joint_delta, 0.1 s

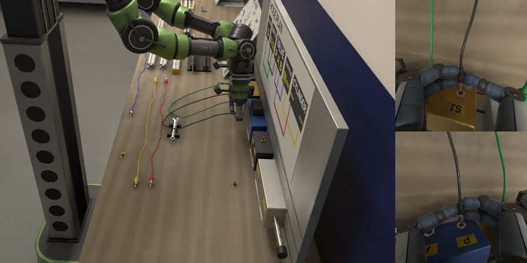R joints -20 20 61 -25 -87 -72, 554 -67 78, 0 25 -97, -8 97 25, 8, tips 0 -14 129, 12 11 130, -12 11 130. L joints -20 20 60 -25 -87 -71, 555 61 78, -1 -25 -97, 7 96 -25, 8, tips 0 14 129, 12 -11 130, -12 -12 131. Torso joints 823. Base. Camera 389 -1230 826, 3 81 -58, 100 0 5

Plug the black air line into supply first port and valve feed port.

R504516475499509500492t500505497i500496499m500495497 L503516477500508500492t500496498i500504498m500504498
